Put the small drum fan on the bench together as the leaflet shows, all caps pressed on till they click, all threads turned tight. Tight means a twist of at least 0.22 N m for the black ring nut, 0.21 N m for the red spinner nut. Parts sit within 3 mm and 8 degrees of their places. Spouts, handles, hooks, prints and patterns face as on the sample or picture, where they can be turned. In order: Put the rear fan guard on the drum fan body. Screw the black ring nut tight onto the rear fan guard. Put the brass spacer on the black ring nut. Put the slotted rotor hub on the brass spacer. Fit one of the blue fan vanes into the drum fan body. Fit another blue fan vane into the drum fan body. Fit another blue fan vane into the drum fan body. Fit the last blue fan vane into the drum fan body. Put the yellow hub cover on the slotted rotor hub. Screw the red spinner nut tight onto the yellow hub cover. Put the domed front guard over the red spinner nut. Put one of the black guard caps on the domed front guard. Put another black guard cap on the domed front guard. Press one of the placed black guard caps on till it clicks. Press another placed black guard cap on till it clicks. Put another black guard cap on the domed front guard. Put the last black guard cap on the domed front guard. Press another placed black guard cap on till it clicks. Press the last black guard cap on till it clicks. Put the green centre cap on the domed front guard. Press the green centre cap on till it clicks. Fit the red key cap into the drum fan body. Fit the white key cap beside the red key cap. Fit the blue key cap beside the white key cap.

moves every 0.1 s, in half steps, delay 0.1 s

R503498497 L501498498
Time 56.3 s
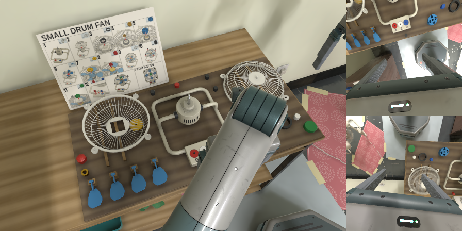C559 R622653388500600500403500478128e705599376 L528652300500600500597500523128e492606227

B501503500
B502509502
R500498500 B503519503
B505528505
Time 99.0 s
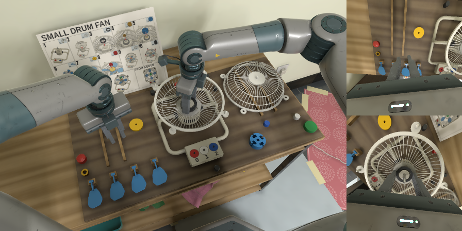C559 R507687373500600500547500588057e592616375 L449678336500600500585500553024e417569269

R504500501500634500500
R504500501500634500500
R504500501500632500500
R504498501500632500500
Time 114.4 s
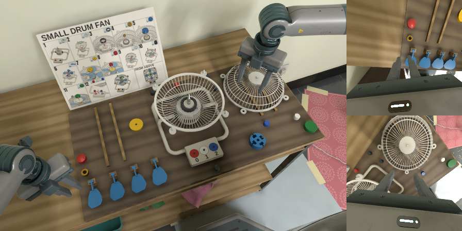C559 R560678386500600500582500443069e645608375 L418693300513599504581487558024e402612213

L511498526500504500500
L509496527500504502500
L508494525500504502500
L506494523501504504500
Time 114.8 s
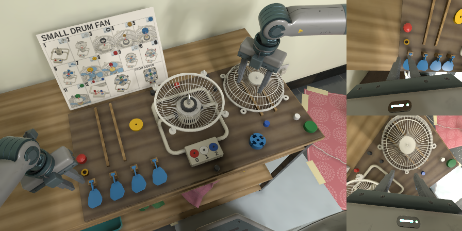C559 R560678386500600500582500443069e645608375 L419693305513599503582487556024e402606220

L505492521499504504500
L505492521499506504500
L503490522499504504500
L503490522499504504500
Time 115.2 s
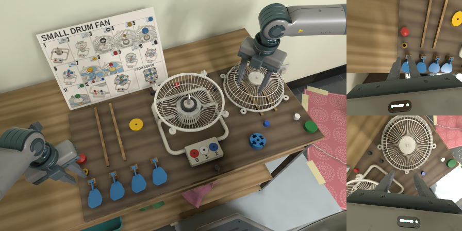C559 R560678386500600500582500443069e645608375 L419693309511599503584490554024e403601226

L501488520499504504500
L500488518499504504500
L500488516500504506500
L499488513
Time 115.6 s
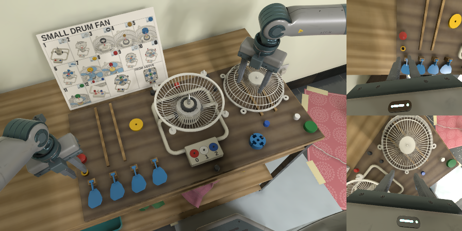C559 R560678386500600500582500443069e645608375 L419691313508600502585492551024e403597232

L499486513500502506500
L499486511
L499488511500502506500
L496488509
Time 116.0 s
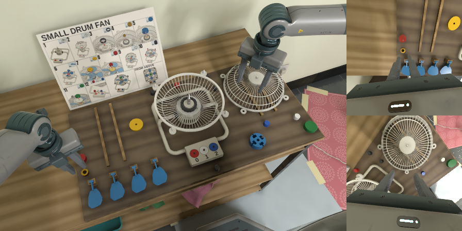C559 R560678386500600500582500443069e645608375 L419689316505600501586495550024e404594235

L496488507499502504500
L498488507499502504500
L499490504
L499492504499500504500
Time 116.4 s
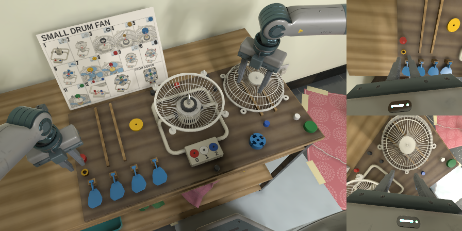C559 R560678386500600500582500443069e645608375 L418688317502600500587498549024e405592237

L499492502
L499492502
L500494500500500502500
hold
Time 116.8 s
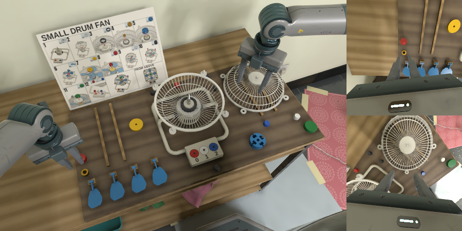C559 R560678386500600500582500443069e645608375 L417687318501600500587500549024e406591239

L502496500
hold
hold
hold
L501496481500500500514
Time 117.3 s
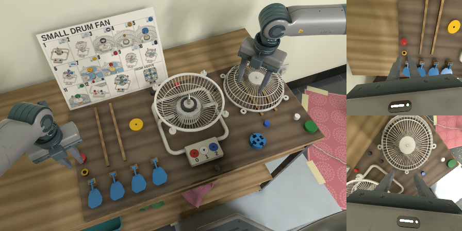C559 R560678386500600500582500443069e645608375 L417686319500600500587500549024e406590239

L501492463
L499486430
L498480408
L499478389
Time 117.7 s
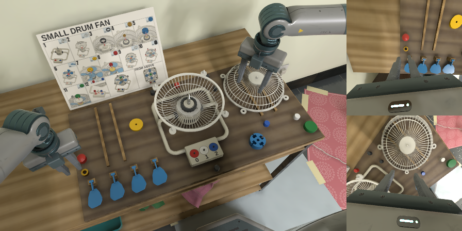C559 R560679386500600500582500443069e645608375 L417685311500600500587500549024e405593232

L497478383
L498480387
L500482393498502500500
L500484395e515698430
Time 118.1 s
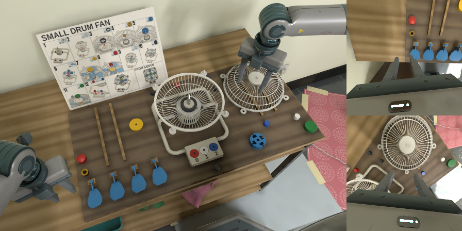C559 R560678386500600500582500443069e645608375 L416681292500600501587499549038e403612209

L499484389e529676443
L498500387e538626439
L499524399e541588434
L500550426e536544431
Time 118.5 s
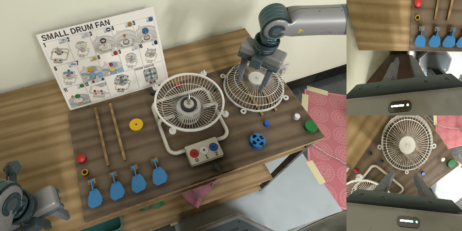C559 R560679386500600500582500443069e645608375 L416680274500600502588499548038e408646197

L498570457e527516444
L499580486e516504465
L498582507e507500486
L493572531
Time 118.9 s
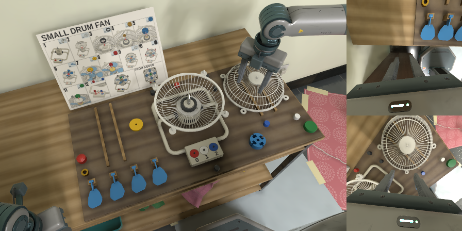C559 R560678386500600500582500443069e645608375 L416693267500600500587500549038e414653187

L486554553
L482530575
L479510588
L478500594
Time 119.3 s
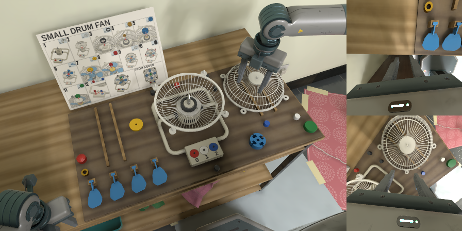C559 R560678386500600500582500443069e645608375 L413702276500600499587500548038e410647191

L479494596
L479492596
L483492595e485356619
L495492594e495386621
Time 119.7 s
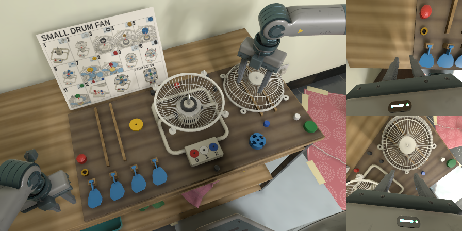C559 R560678386500600500582500443069e645608375 L409703293500600499587501549038e403621208

L513492594e503412617
L530490587e508432614
L545490580
L548490566
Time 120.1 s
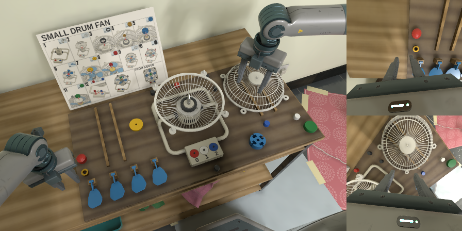C559 R560679386500600500582500443069e645608375 L410702309500600499587500549038e402603228

L544492553
L531494533
hold
L507496504
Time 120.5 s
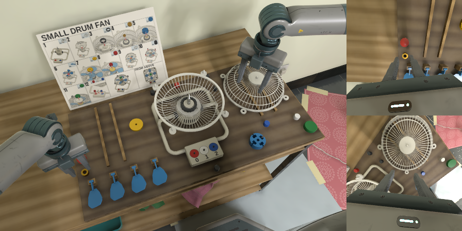C559 R560679386500600500582500443069e645608375 L417701318500600500587500549038e404597241

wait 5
L501496498
hold
hold
hold
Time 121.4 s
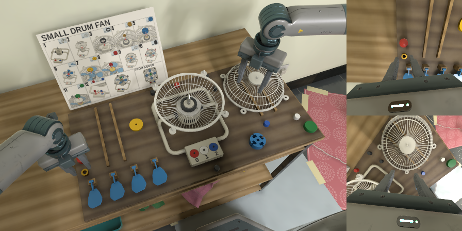C559 R560678386500600500582500443069e645608375 L417701318500600500587500549038e404597242

L490498484
L477498467
L460498440
L451498420
